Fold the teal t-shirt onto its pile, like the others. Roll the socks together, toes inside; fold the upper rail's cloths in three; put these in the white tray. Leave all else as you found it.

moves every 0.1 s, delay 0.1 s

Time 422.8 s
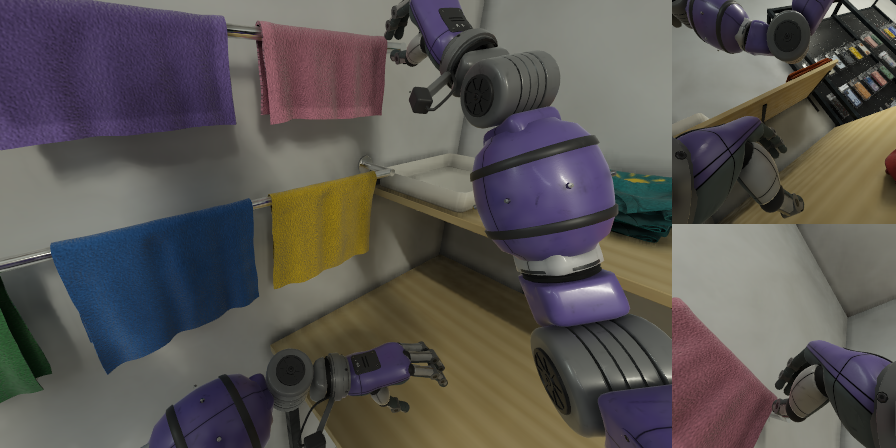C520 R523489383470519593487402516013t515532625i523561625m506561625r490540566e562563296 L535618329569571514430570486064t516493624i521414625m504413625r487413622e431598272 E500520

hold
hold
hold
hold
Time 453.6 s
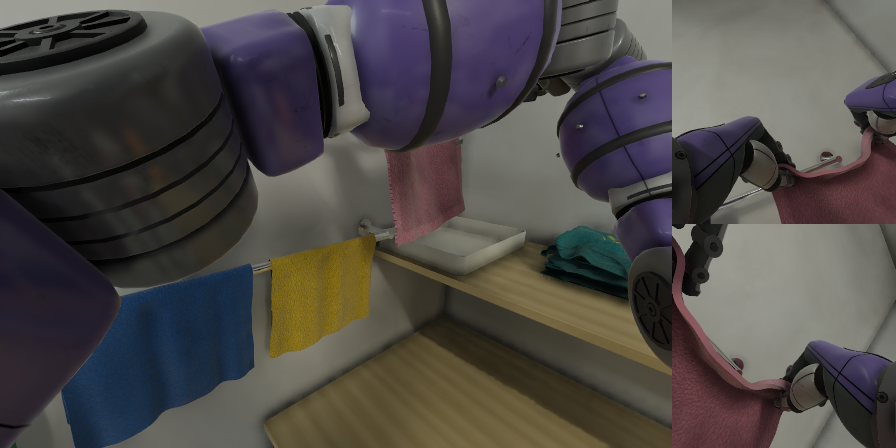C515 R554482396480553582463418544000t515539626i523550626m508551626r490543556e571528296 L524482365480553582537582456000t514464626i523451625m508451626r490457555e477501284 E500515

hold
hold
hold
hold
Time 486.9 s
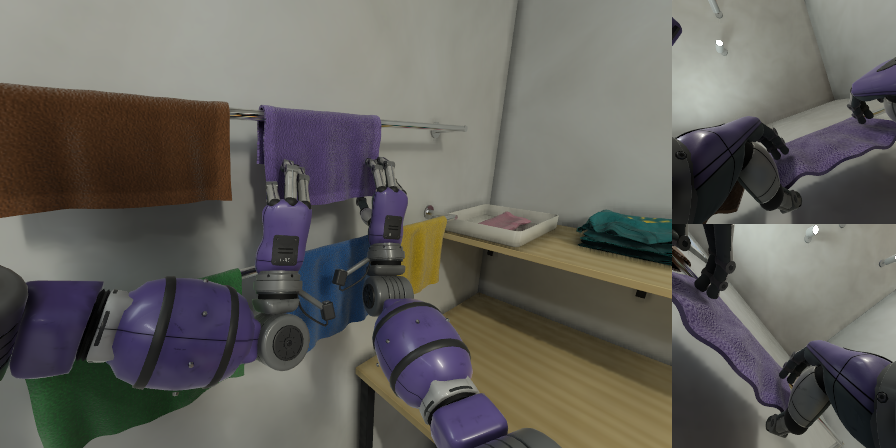C515 R515517393476453585531413461055t515511625i523582625m506582625r490540566e539574294 L480518367476453585469587539055t515488625i523418626m506418625r490460566e425534296 E500515

hold
hold
hold
L501500499
hold
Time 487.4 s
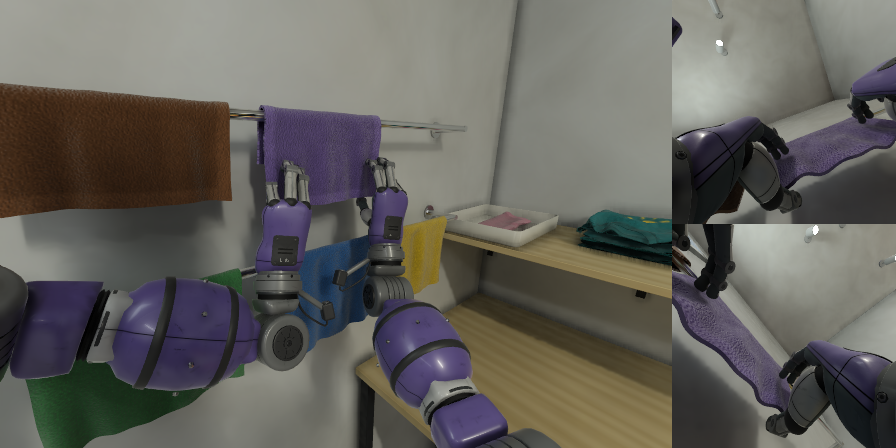C515 R515517393476453585531413461055t515511625i523582625m506582625r490540566e539574294 L480518367476453585469587539055t515488625i523418626m506418625r490460566e425534296 E500515

hold
hold
Rt500506500i500495500m500495500 Lt500493500i500505500m500505500
L500500501e499503500
R499500501t500506500i500495500m500495500 Li500505500m500505500e498506500
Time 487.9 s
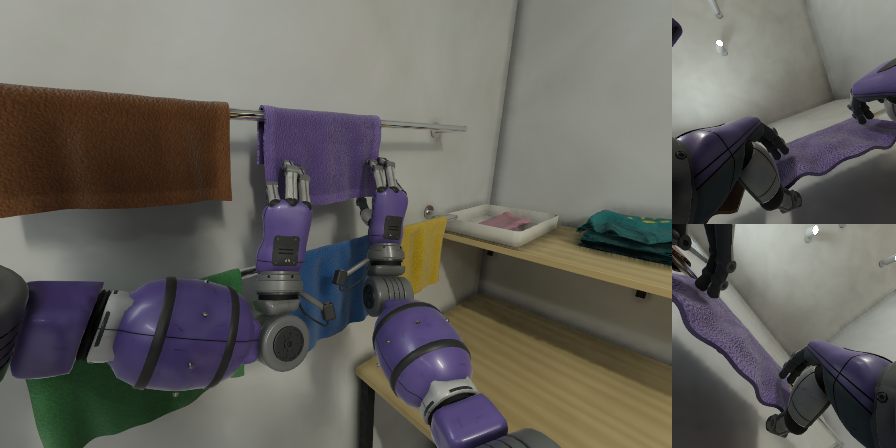C515 R515517393476453585531413461053t515512625i523581625m506581625r490540566e539574294 L480518366476453585469587539053t515487625i523419626m506419625r490460566e426534296 E500515

Rt500504500i500495500m500495500 Lt500496500i500505500m500505500
Rt500504500i500495500m500495500 L499500500t500496500i500505500m500505500
R500500500t500504500i500496500m500495500 Lt500496500i500506500m500505500
Rt500504500i500496500m500495500 Lt500496500i500506500m500505500
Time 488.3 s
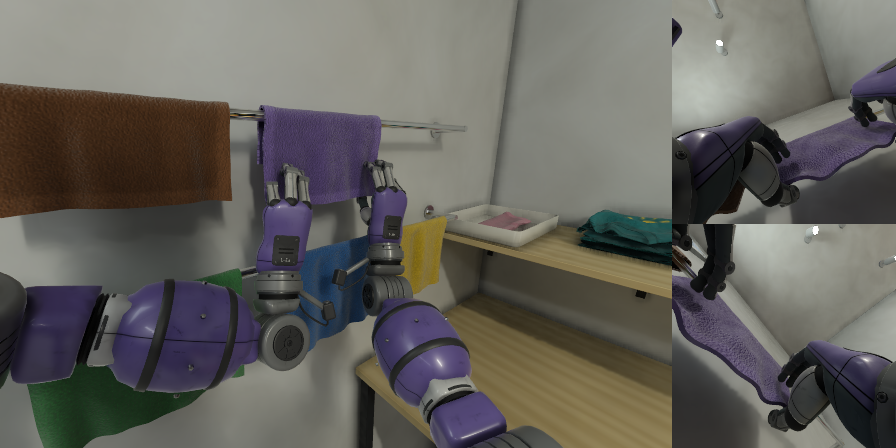C515 R514517394476453585531413461040t515519625i523574625m506574625r490540566e539573294 L480518367476453585469587539039t515480625i523426626m506426625r490460566e425535296 E500515

Rt500505500i500496500m500495500 Lt500496500i500506500m500504500
Rt500505500i500496500m500495500 Lt500495500i500506500m500504500
Rt500505500i500496500m500495500 Lt500495500i500506500m500504500
Rt500505500i500496500m500495500 Lt500495500i500506500m500504500
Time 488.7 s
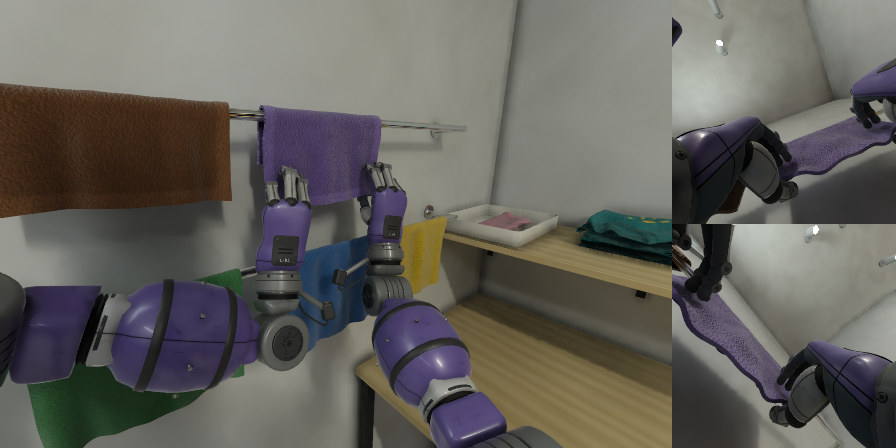C515 R514517394476453585531413461029t515524625i523569625m506568625r490540566e539573294 L480518367476453585469587539028t515475625i523433626m506431625r490460566e425535296 E500515

Rt500505500i500496500m500495500 Lt500495500i500506500m500505500
Rt500505500i500496500m500495500 Lt500495500i500506500m500505500
Rt500505500i500495500m500495500 Lt500495500i500506500m500505500
Rt500505500i500495500m500495500 Lt500495500i500506500m500505500
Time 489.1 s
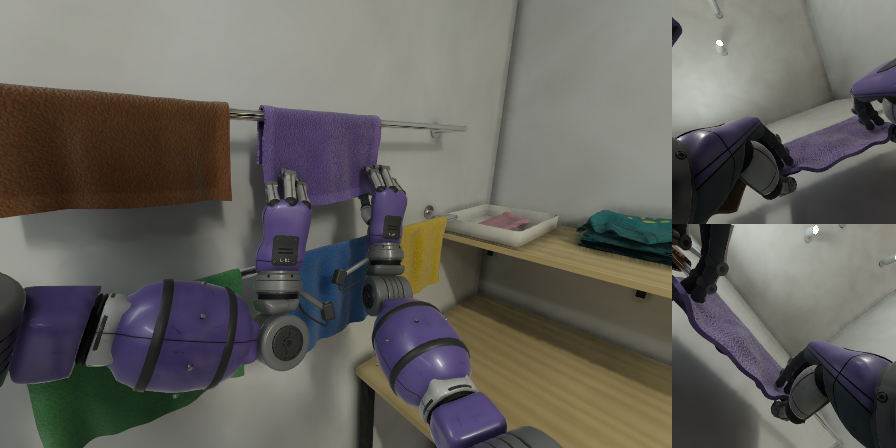C515 R514517394476453585531413461017t515530625i523564625m506562625r490540566e539573294 L480518367476453585469587539015t515469625i524441626m506437625r490460566e425535296 E500515

Rt500505500i500495500m500495500 Lt500495499i500506499m500505500
Rt500505500i500495500m500495500 Lt500494499i500507499m500505500
Rt500506500i500495500m500495500 Lt500495500i500506499m500505500
Rt499506500i500495500m500495500 Li500505499m500505500
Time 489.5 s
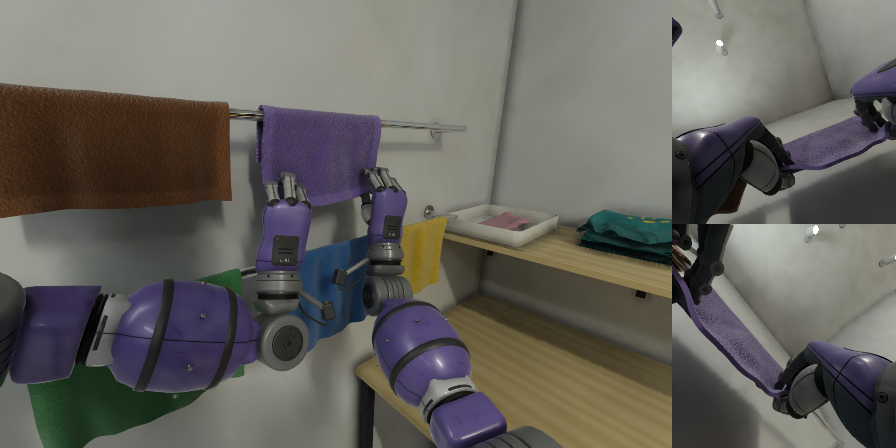C515 R514517394476453585531413461005t516536625i523558625m506555626r490540566e539573294 L480518367476453585469587539003t515463624i524448625m506443625r490460566e425535296 E500515

Rt499506500i500495500m500494500 Lt500495500i499505499m500505500
Rt500508499i500494500m500493499 Lt500493500m500505500
Rt500505499i500493499 Lm500506500
Rt500507498i500496499m499495498 Lt500492497m500503498
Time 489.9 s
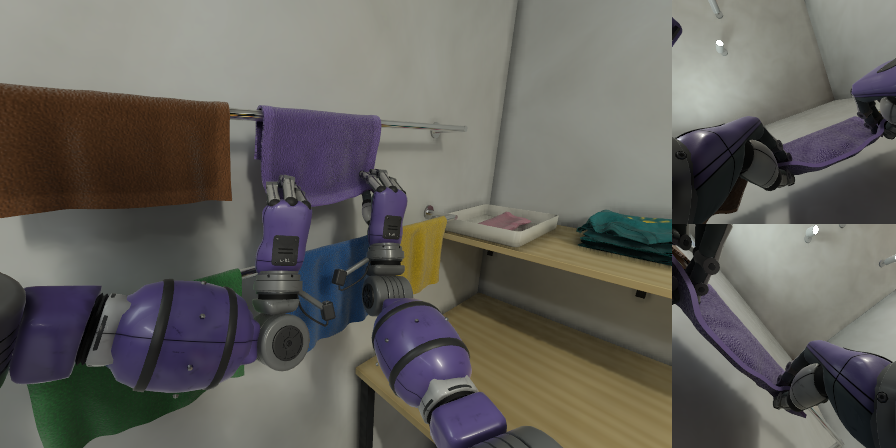C515 R514517394476453585531413461000t515538626i524553626m507553628r490540566e539573294 L480518367476453585469587539000t515463626i525449626m506448626r490460566e425535296 E500515

Rt500515496i498494498m499491496r500500499 Lt501484495i497508497m499507496r500500498
Rt501522493i497492497m498489494r500500497 Lt502477492i496511496m499510494r500500497
Rt502526491i497491496m498487493 Lt502476491i496512495m499511494
Rr500500497 Lr500500497
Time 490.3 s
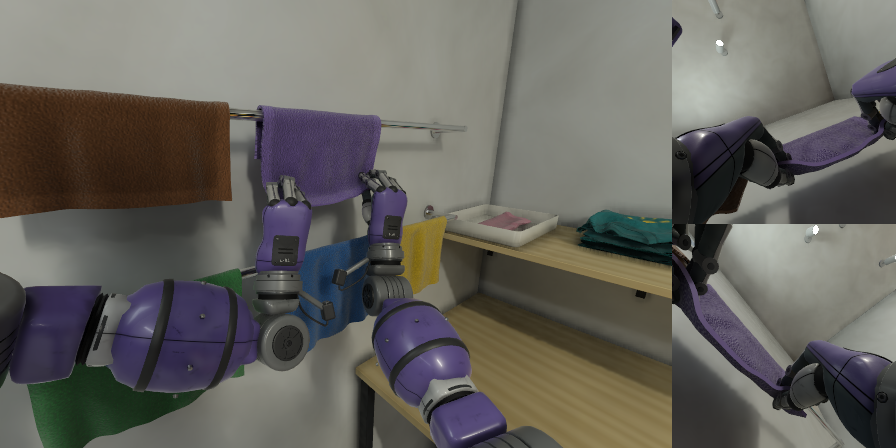C515 R514517394476453585531413461000t515537626i524551626m507552628r490540565e539573294 L480518367476453585469587539000t515462626i524449626m507448626r490460564e425535296 E500515

R500501500r500500497e504500501 Lr500500497
Re505499501 L500501501e498505500
R500502501r500500497 L500502501r500499497
L499502501
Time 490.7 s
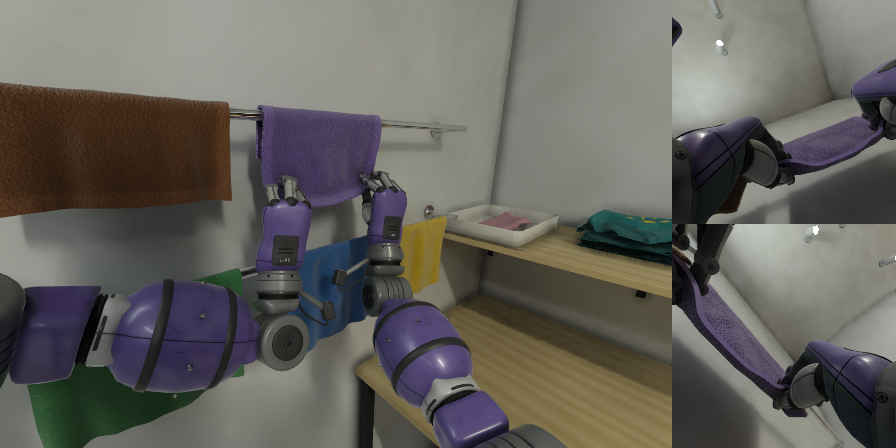C515 R514517394476453585531413461000t515538626i524550626m504549626r490540561e540573295 L480518367476453585469587539000t515461626i525450626m508448626r490460560e425536296 E500515

R499503501r500501497 L499502500r500499497
Re504499501 L499502500
R499502500r500501498 L500502500r500499498
R500502500r500501499 L500502501
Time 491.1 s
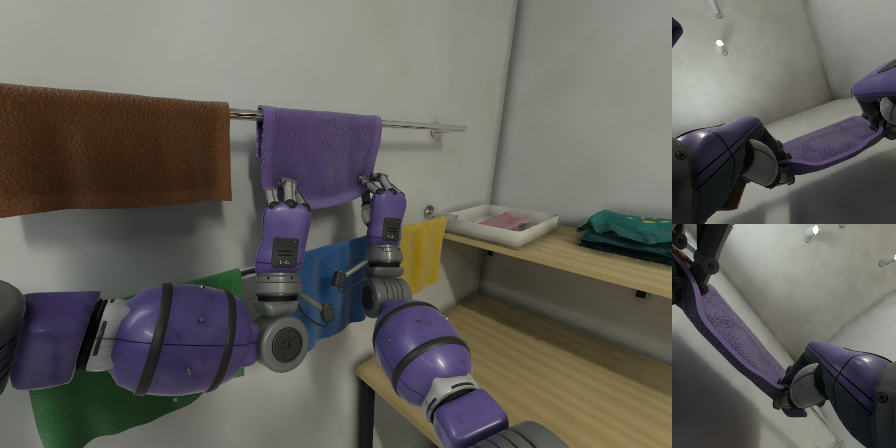C515 R514518394476453585532413461000t515538626i524550626m504549626r490541557e540573295 L479519367476453585469587539000t515461626i525450626m508448626r490458557e424537296 E500515

R500502501r500501499e503498501 L500502501r500499499
R500502501r500501499e504497501 L499502501
R500501501e503497501 L500502500
R499502500e502498501 L500502500
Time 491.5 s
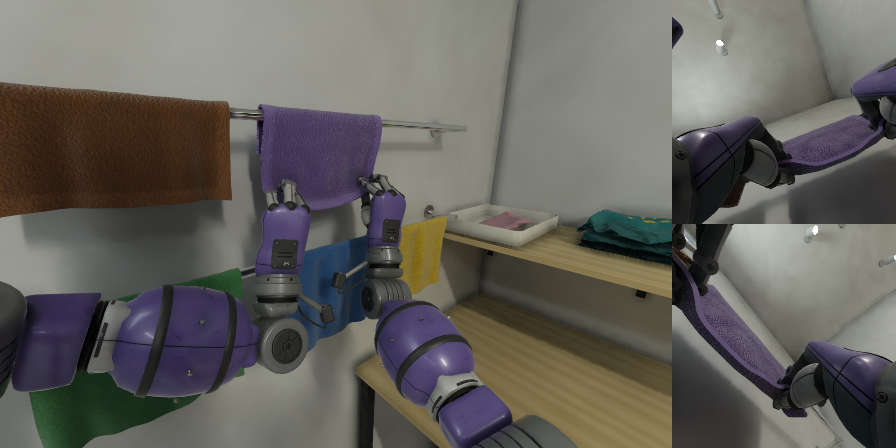C515 R514518394476453585531413461000t515538626i524550626m504549626r490543556e542572295 L479519367476453585469587539000t515461626i525450626m508448626r490457556e424538296 E500515

R499503501e502498501 L500503501
Re501498501 L499502501
R500502501 L499502500
R500502500 L499501500
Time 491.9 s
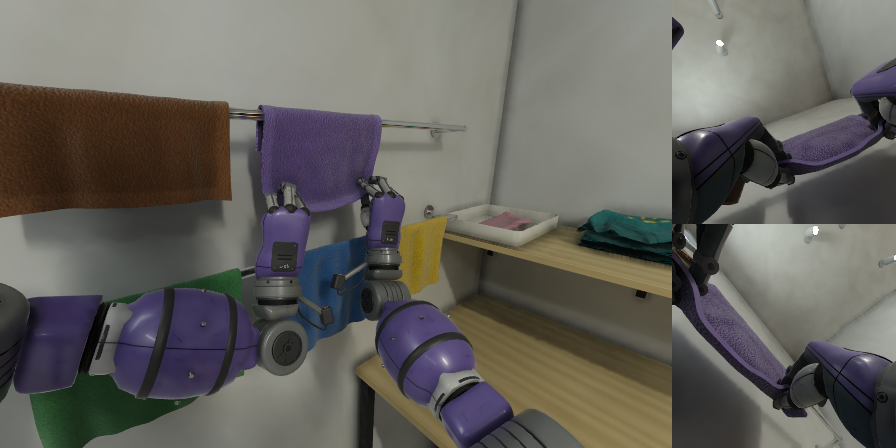C515 R514519394476453585531413461000t515538626i524550626m504549626r490543556e542571296 L479520367476453585469587539000t515461626i525450626m508448626r490457556e425538296 E500515

R499502500 L500502501
hold
L500501500
hold
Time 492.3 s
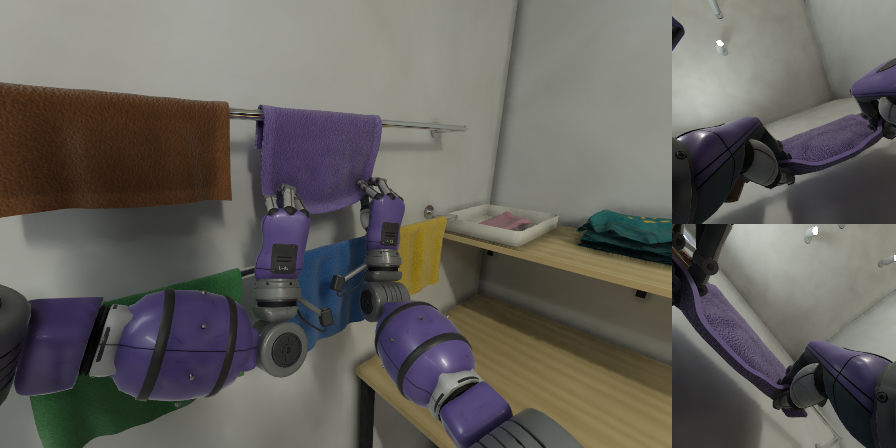C515 R514520394476453585531413461000t515538626i524550626m504549626r490543556e542571296 L479521368476453585469587539000t515461626i525450626m508448626r490457556e425539296 E500515

hold
R500501500
hold
hold
hold
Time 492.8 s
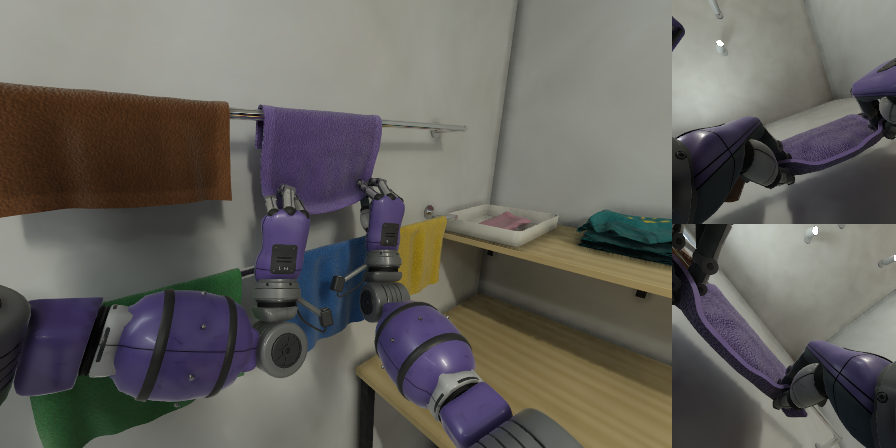C515 R514520394476453585531413461000t515538626i524550626m504549626r490543556e542571296 L479521367476453585469587539000t515461626i525450626m508448626r490457556e425539296 E500515

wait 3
R502496498499500499500 L502496497499500499500
R504492495497500498500 L505491494498500498500
R508487491496500497500 L508485490496500497500
R510483488495500496500 L510483488495500496500
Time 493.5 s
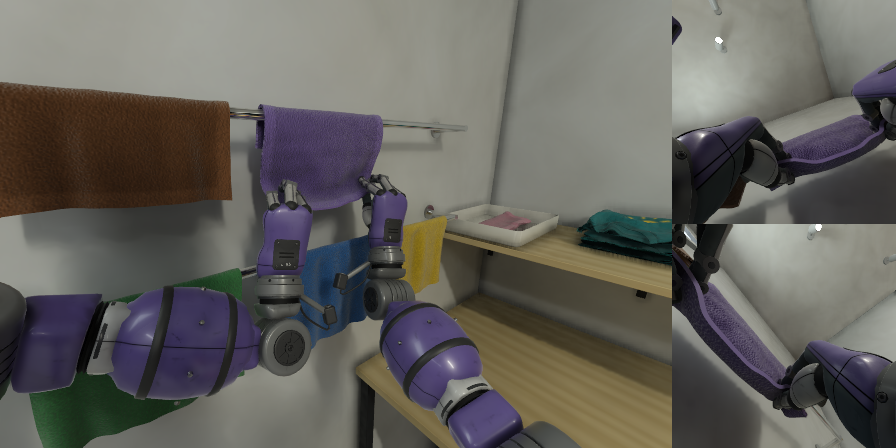C515 R515518393475456586530412464000t515538626i524550626m504549626r490543556e544574295 L480519366475455586471588537000t515461626i525450626m508448626r490457556e424538296 E500515

R511481487495500496500 L510481487494500496500
R510482486495500495500 L510480487494500496500e502486499
R510481487495500495500 L510480486494500496500e503485499
R511481487495500496500 L511480486495500495500e505488500
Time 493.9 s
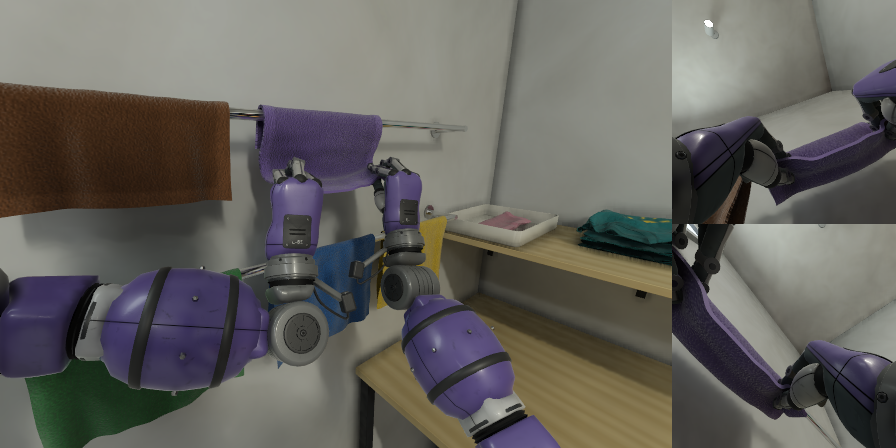C515 R519511388472465589524407471000t515537626i524550625m504549626r490543556e551581291 L484511361472464589476593529000t515462626i525450626m508448626r490457556e424533295 E500515

R510479487494500496500 L511479487495500495500e505489500
R510478487494500495500 L511477487494500496500e507488500
R511475486495500495500 L511475486494500496500e507484499
R511473485495500495500 L511472486494500495500
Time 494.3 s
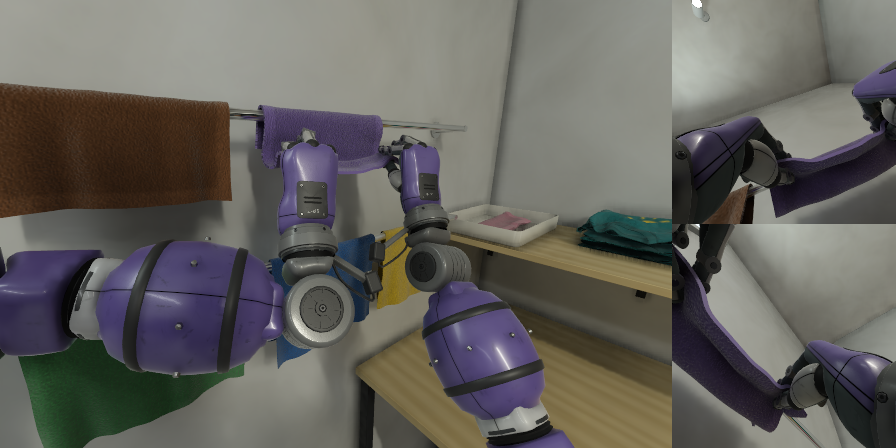C515 R523502383470474592517404478000t515537626i524550625m504549626r490543556e553584289 L489502355470474592482596521000t515462626i525450626m508448626r490457556e426528295 E500515

R511473486494500495500 L511473486494500495500
R511471486494500495500 L511472486494500495500
R510474487494500496500 L510473486495500495500e512484499
R511473487494500496500e493485508 L511472486495500495500e513482498
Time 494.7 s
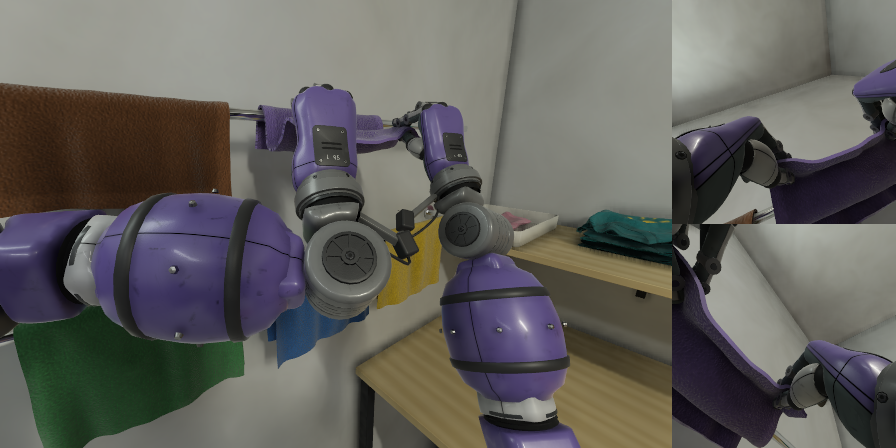C515 R528491377469484594510401486000t515537626i524550625m504549626r490543556e548582291 L493491350469484594489599513000t515462626i525450626m508448626r490457556e430522295 E500515

R511472486494500495500e506481510 L511472486494500495500e514482497
R512472486494501495500e518479510 L512473487494500496500e515484497
R513473488494501496500e526477509 L512472487494500496500e516484497
R513473489494500496500e533474508 L513473488494500495500e518484497
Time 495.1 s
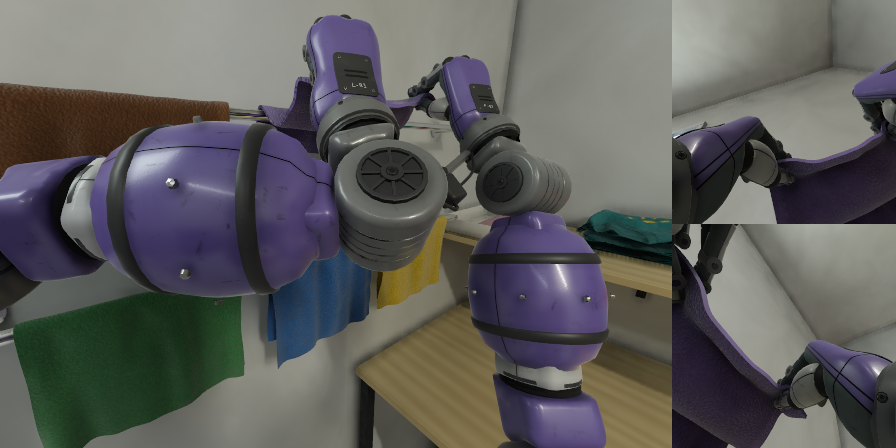C515 R532480371469494595504400495000t515537626i524550625m504549626r490543556e549575294 L498480344468494595496600505000t515462626i525450626m508448626r490457556e436515294 E500515

R513474489494500495500e534472506 L514474489495500495500e520484496
R515474490495500495500e528471505 L515475491495500496500
R515475491495500496500e521471503 L514475491495500496500
R514475492494500496500e519469503 L514475491495500496500
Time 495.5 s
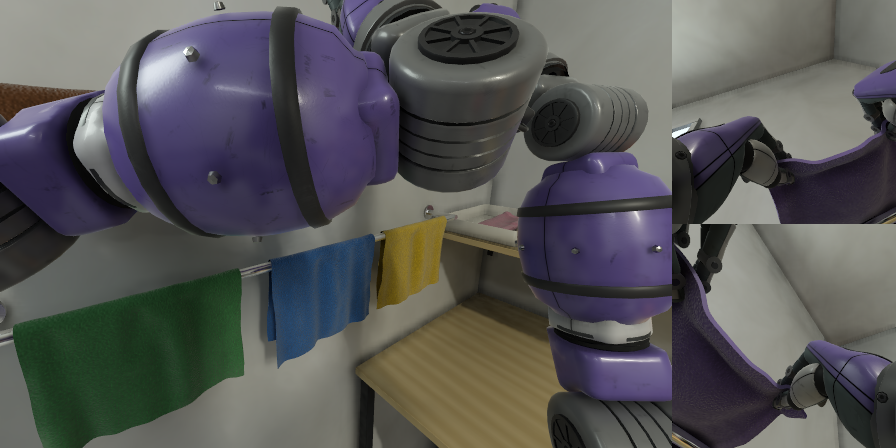C515 R538470367469504595497400503000t515537626i524550625m504549626r490543556e562563297 L504470340468504595503600497000t515462626i525450626m508448626r490457556e444508292 E500515

R514475491494500496500e517468502 L515475491495500496500
R515478493494500495500e516470500 L515477493494500496500
R515482501493500494500 L516482500493501494500i496511496
R514493511492500493500 L516494509492501493500
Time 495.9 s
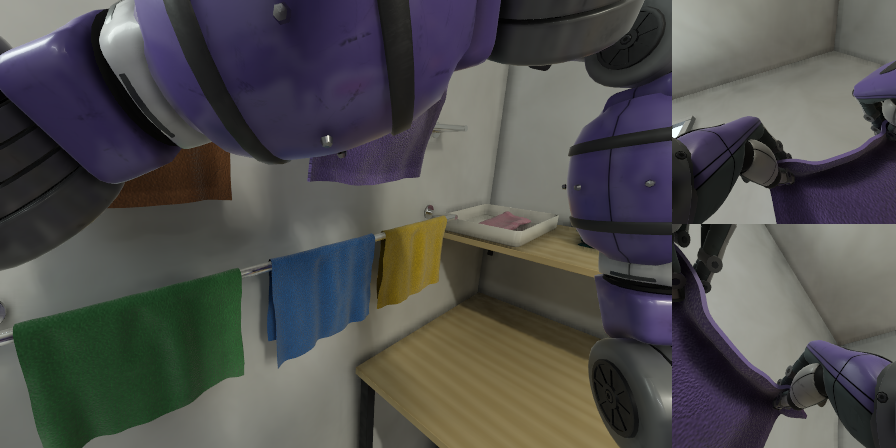C515 R544460364469514594491401512000t515537626i524550625m504548626r490543556e569550298 L510460337468514594509599488000t515462626i525450626m508449626r490457556e454502289 E500515

R510506520492500493500 L513506518492500493500e518498496
R506514525493500493500 L509514522493500493500e512493494
R504518528493500494500 L507517523493500494500m497510495e508494494
R504518527493500494500 L506518524493500494500e509495495
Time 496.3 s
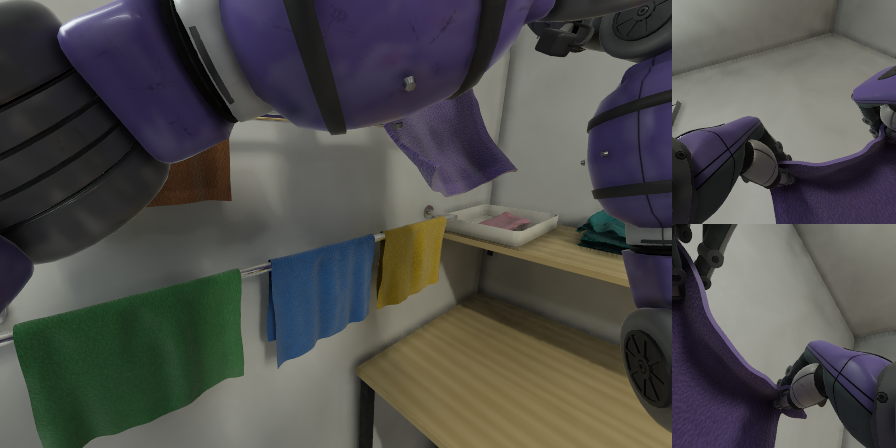C515 R548464373471528592481405523000t515537626i524550625m504548626r490543556e573542297 L515464344471528592519595477000t515463626i525451625m508449626r490457556e462500287 E500515

R504518527493500494500 L507518524493500494500e510496495
R505518527493500494500 L508519524493501494500e511496495
R504520527493500494500 L507519524493501494500e512500497
R504518527493500494500 L507517523493500494500e514505499
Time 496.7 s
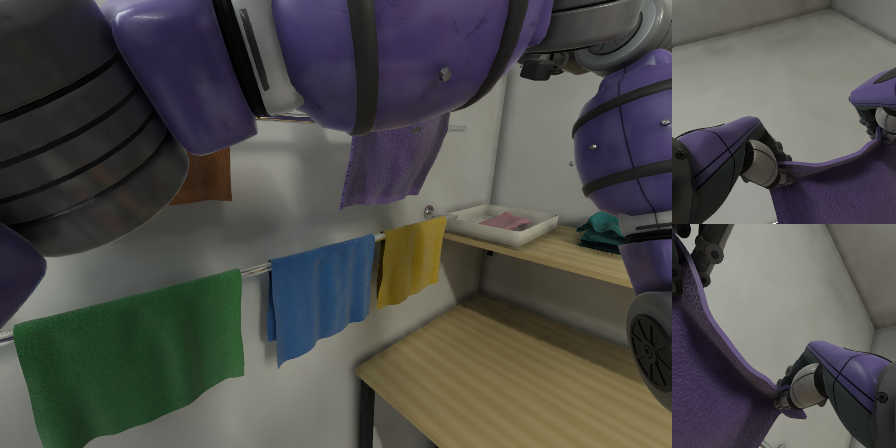C515 R550472384474540588473409533000t515537626i524550625m504548626r490543556e573538297 L518472354474539588527591468000t513462626i525452625m505449626r490457556e467498285 E500515

R503518527493500493500 L507518524493500493500e517510502
R503518526493500494500 L507519523493501494500e516507501
R503516522494500495500 L506516519494501495500e513504498
R502510515496500496500 L504510513496500496500e511502497
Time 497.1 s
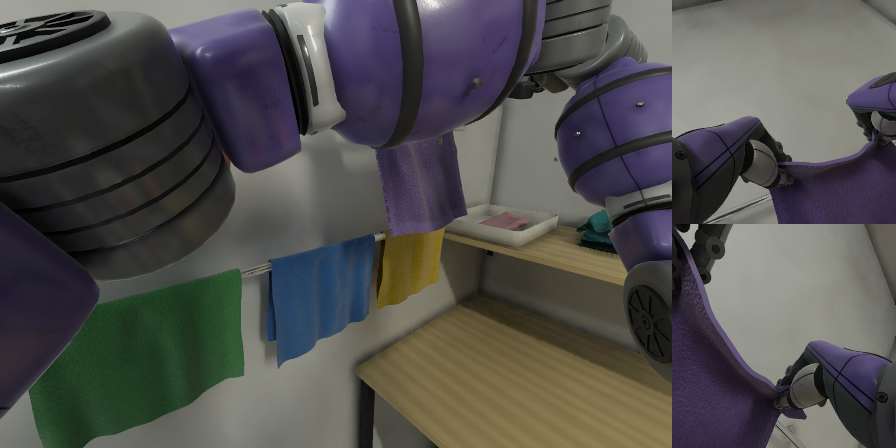C515 R552480395478551583465416541000t515537626i524550625m504548626r490543556e571531297 L521480364478550584535584458000t513462626i525452625m505450626r490457556e473501285 E500515

R501505507 L502505506
hold
R501501501
hold
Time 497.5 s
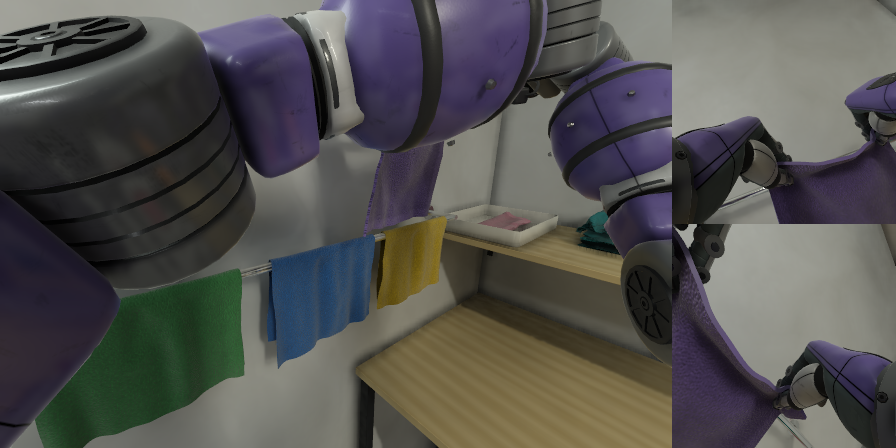C515 R552482398479553582463418543000t515537626i524550625m504548626r490543556e569527296 L522482366479553582537582457000t513462626i525452625m505450626r490457556e477502284 E500515

hold
hold
hold
hold
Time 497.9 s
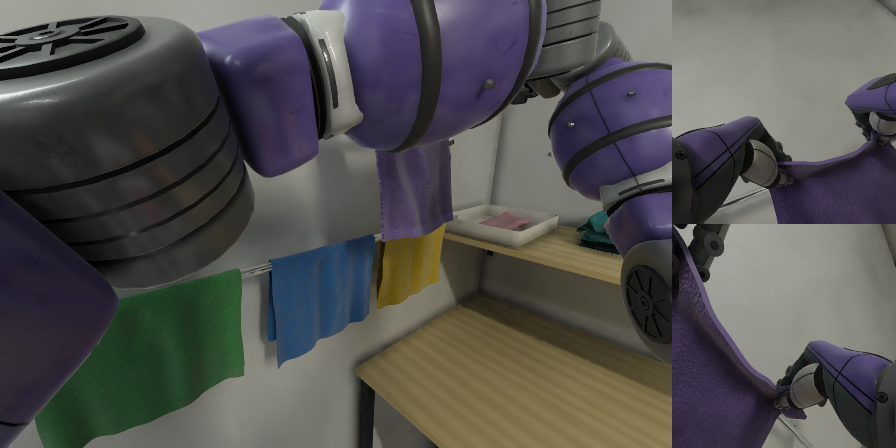C515 R552482398479553582463418543000t515537626i524550625m504548626r490543556e569527296 L522482366479553582537582457000t513462626i525452625m505450626r490457556e476502284 E500515

hold
hold
hold
hold
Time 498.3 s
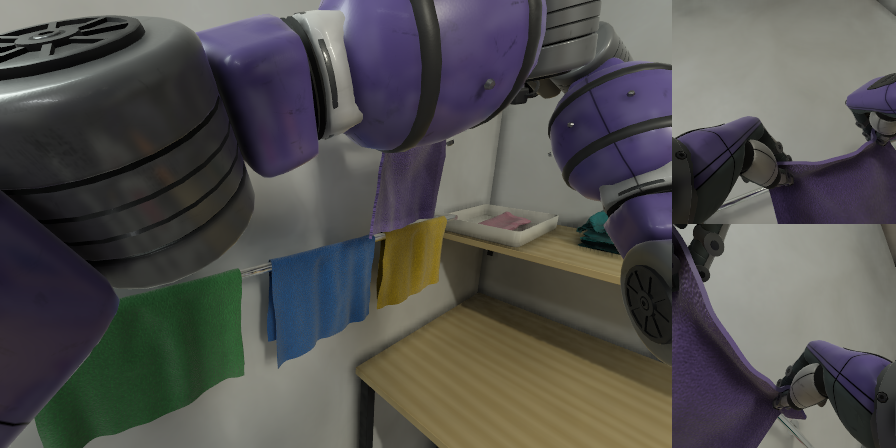C515 R552482398479553582463418543000t515537626i524550625m504548626r490543556e569527296 L522482366479553582537582457000t513462626i525452625m505450626r490457556e476502284 E500515

hold
hold
hold
hold
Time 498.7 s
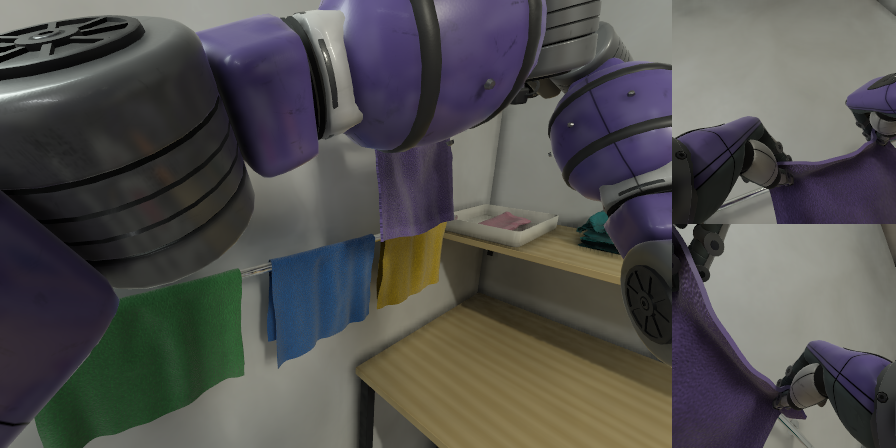C515 R552482398479553582463418543000t515537626i524549625m504548626r490543556e569527296 L522482366479553582537582457000t513462626i525452625m505450626r490457556e476502284 E500515

hold
hold
hold
hold
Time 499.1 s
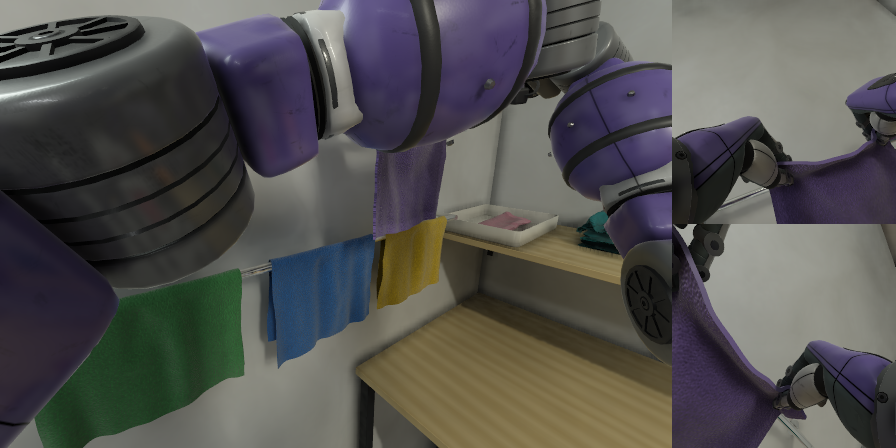C515 R552482398479553582463418543000t515537626i524549625m504548626r490543556e569527296 L522482366479553582537582457000t513462626i525452625m505450626r490457556e476502284 E500515

hold
hold
hold
hold
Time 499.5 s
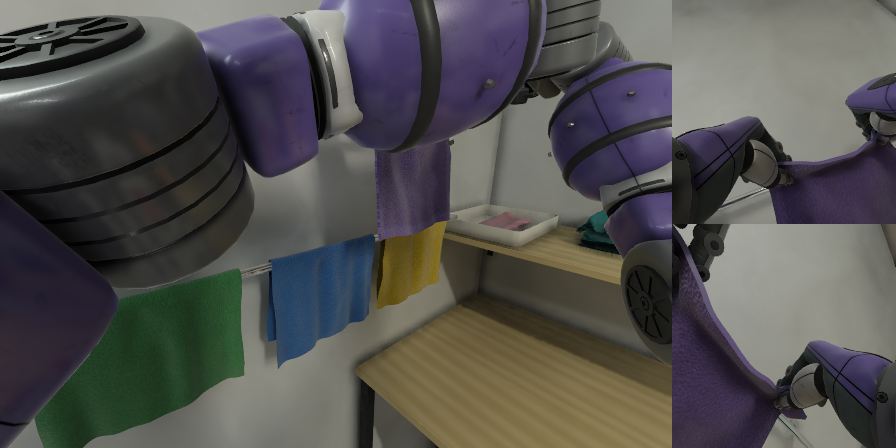C515 R552482398479553582463418543000t515537626i524549625m504548626r490543556e569527296 L522482366479553582537582457000t513462626i525452625m505450626r490457556e476502284 E500515

hold
hold
hold
hold
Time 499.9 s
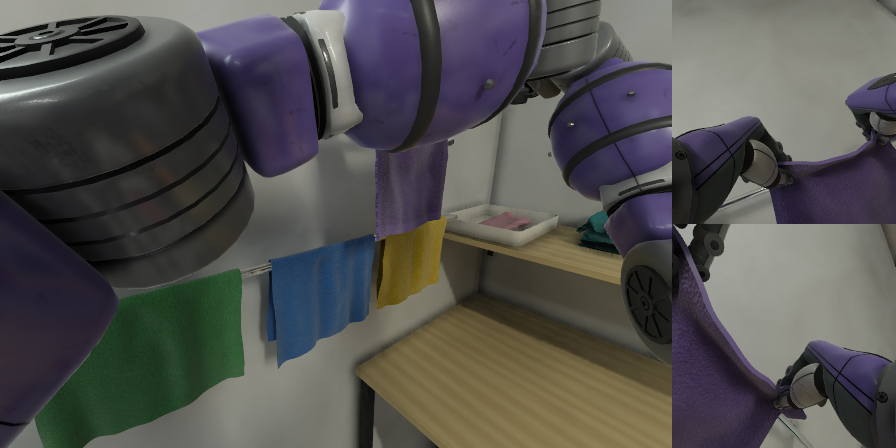C515 R552482398479553582463418543000t515537626i524549625m504548626r490543556e569527296 L522482366479553582537582457000t513462626i525452625m505450626r490457556e476502284 E500515

hold
hold
hold
hold
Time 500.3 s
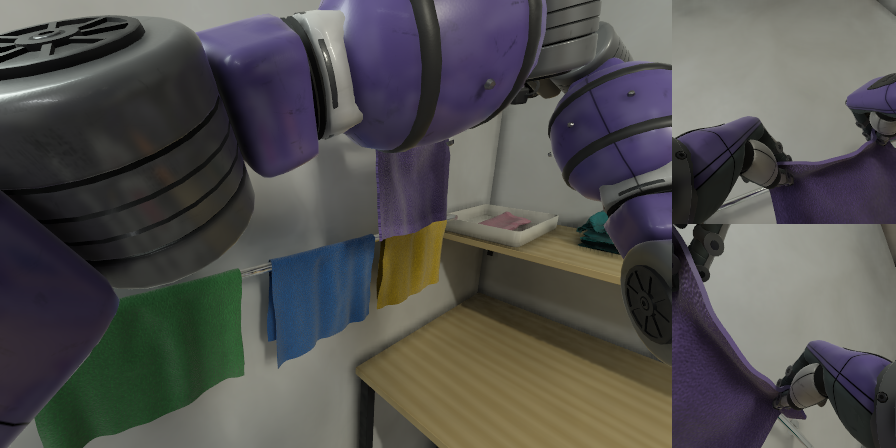C515 R552482398479553582463418543000t515537626i524549625m504548626r490543556e569527296 L522482366479553582537582457000t513462626i525452625m505450626r490457556e476502284 E500515

hold
hold
hold
hold
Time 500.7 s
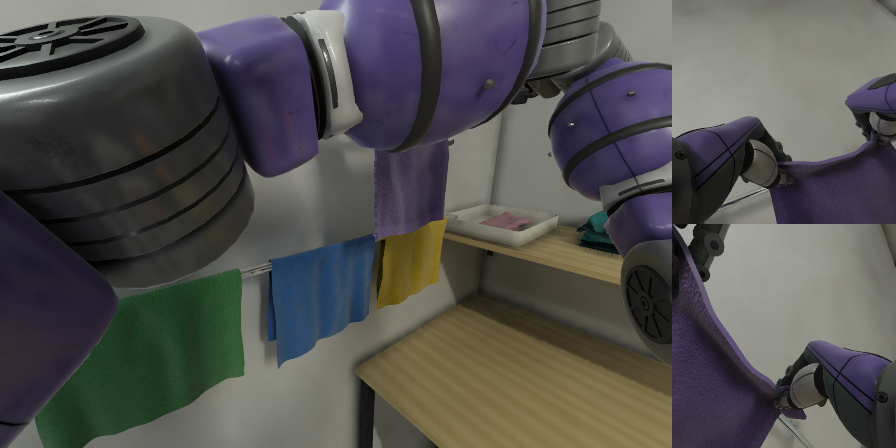C515 R552482398479553582463418543000t515537626i524549625m504548626r490543556e569527296 L522482366479553582537582457000t513462626i525452625m505450626r490457556e476502284 E500515

hold
hold
hold
hold
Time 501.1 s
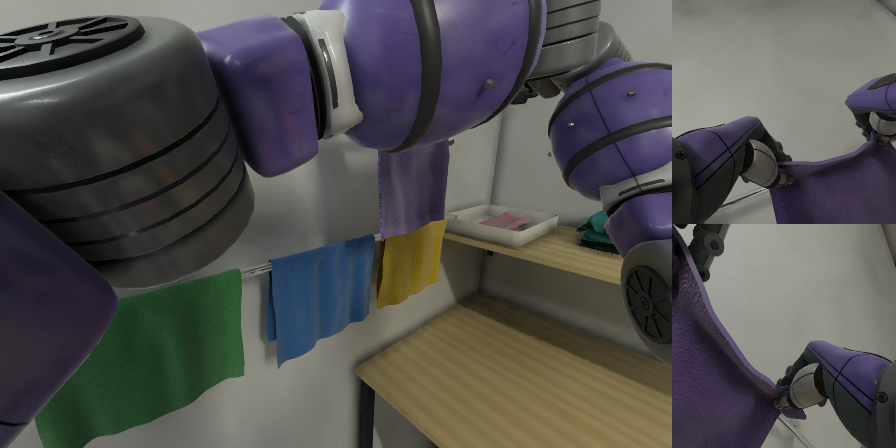C515 R552482398479553582463418543000t515537626i524549625m504548626r490543556e569527296 L522482366479553582537582457000t513462626i525452625m505450626r490457556e476502284 E500515

hold
hold
hold
hold
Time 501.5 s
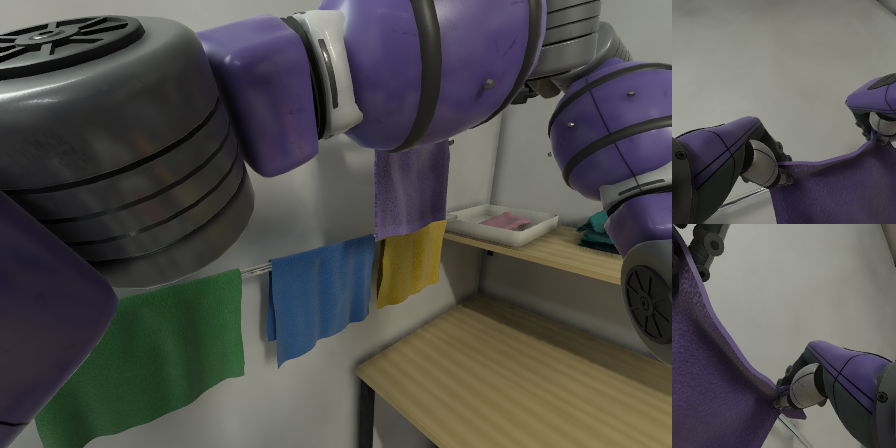C515 R552482398479553582463418543000t515537626i524550625m504548626r490543556e569527296 L522482366479553582537582457000t513462626i525452625m505450626r490457556e476502284 E500515

hold
hold
hold
hold
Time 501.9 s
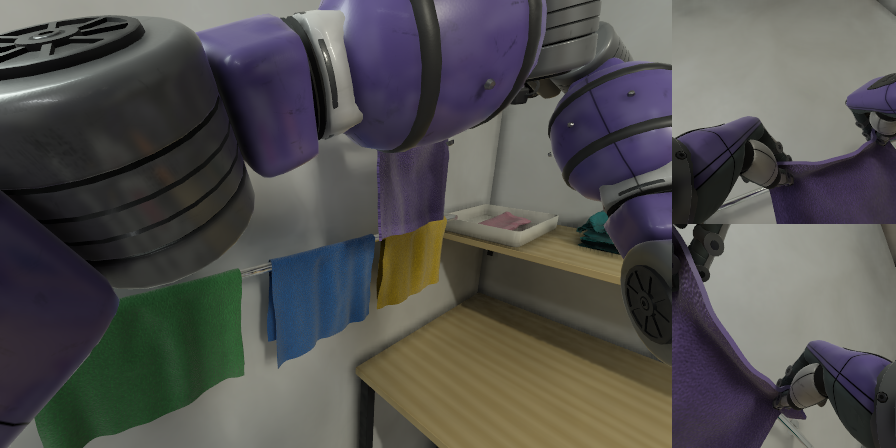C515 R552482398479553582463418543000t515537626i524550625m504548626r490543556e569527296 L522482366479553582537582457000t513462626i525452625m505450626r490457556e476502284 E500515

hold
hold
hold
hold
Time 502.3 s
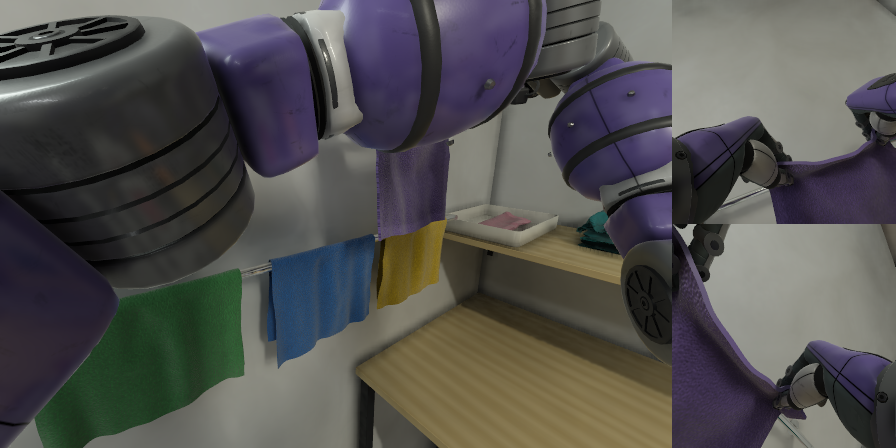C515 R552482398479553582463418543000t515537626i524550625m504548626r490543556e569527296 L522482366479553582537582457000t513462626i525452625m505450626r490457556e476502284 E500515

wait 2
B501500500
B505497499
L500500501 B512493497
B521489495
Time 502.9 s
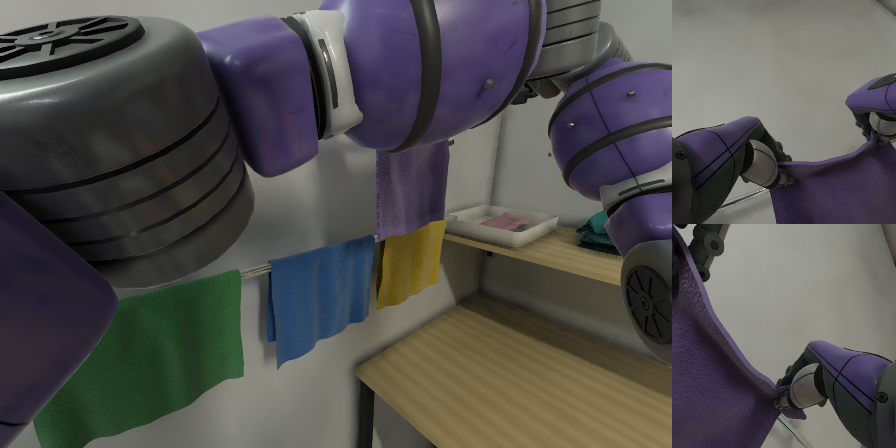C515 R552482398479553582463418543000t515537626i524550625m504548626r490543556e569527297 L522482366479553582537582457000t513462626i525452625m505450626r490457556e477502284 E500515

B529485492
R501502504499500500500 B537480490
B544476489
B550473488
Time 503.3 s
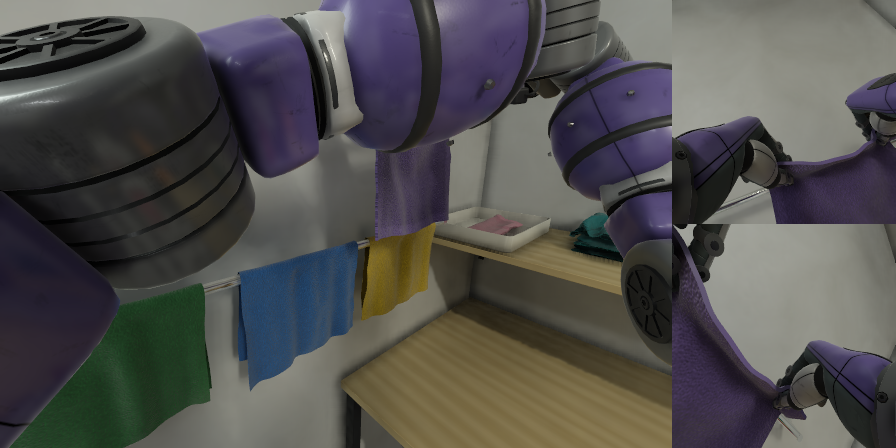C515 R552482398479553582463418544000t515537626i524550625m504548626r490543556e568527295 L522482366479553582537582457000t513462626i525452625m505450626r490457556e475502282 E500515

R502502502 B554470486
B558467485
B560467485
B563466484
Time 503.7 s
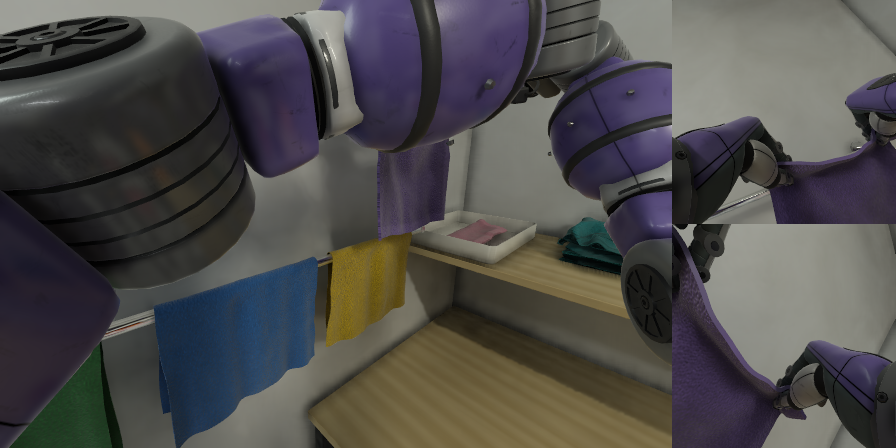C515 R552482398479553582463418544000t515537626i524549625m504548626r490543556e567527293 L522482366479553582537582457000t513462626i525452625m505450626r490457556e474502281 E500515

B563466484
B561466484
B560466484
B558468485
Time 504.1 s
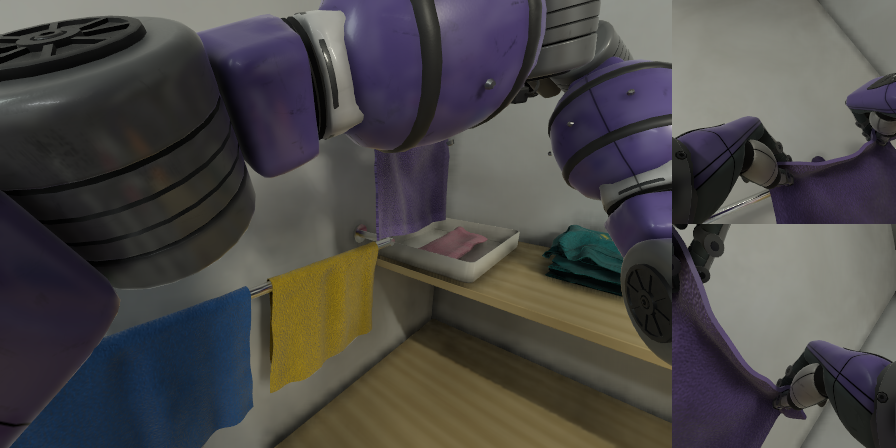C515 R552482398479553582463418544000t515537626i524549625m504548626r490543556e567527293 L522482366479553582537582457000t513462626i525452625m505450626r490457556e475502281 E500515

B554471486
B548474488
B542477489
B537480491
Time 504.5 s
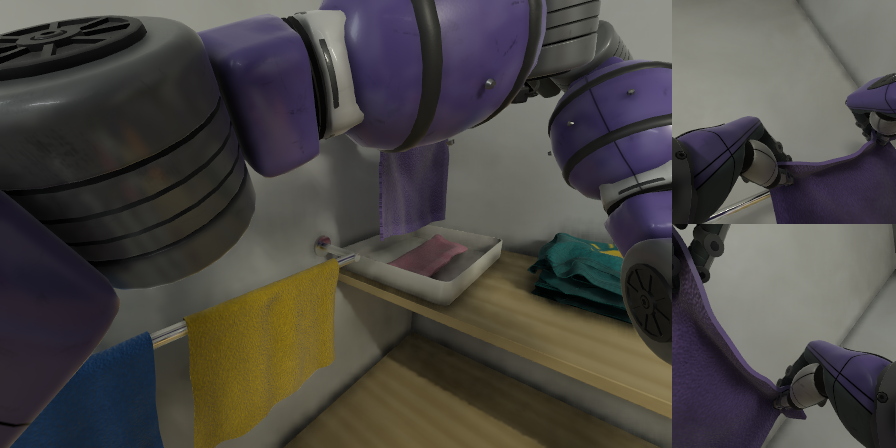C515 R552482398479554582463418544000t515537626i524549625m504548626r490543556e568527294 L522482366479553582537582456000t513462626i525452625m505450626r490457556e475502281 E500515

B530484493
B521489495
B512493497
hold
